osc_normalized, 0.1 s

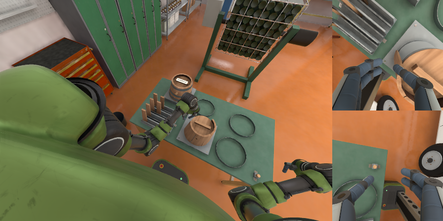R 427 -576 264, -23 -26 -94, -93 -24 30, 59, tips 0 -39 145, 12 37 146, -12 37 146. L 512 85 236, -11 16 -98, 55 -81 -19, 23, tips 0 20 145, 12 -20 147, -12 -19 147. Base. Camera 92 31 1004, 44 25 -86, 50 -87 0

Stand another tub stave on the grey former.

[0.000, 0.002, 0.001, 0.000, 0.000, 0.000, 0.06, 0.000, 0.000, 0.000, 0.000, 0.000, 0.000, 0.000, 0.000, 0.000, 0.031, 0.180, -0.003, -0.005, -0.002, 0.172, 0.62, 0.000, 0.000, 0.000, 0.000, 0.000, 0.000, 0.000, 0.000, 0.000, 0.000, 0.000, 0.000]
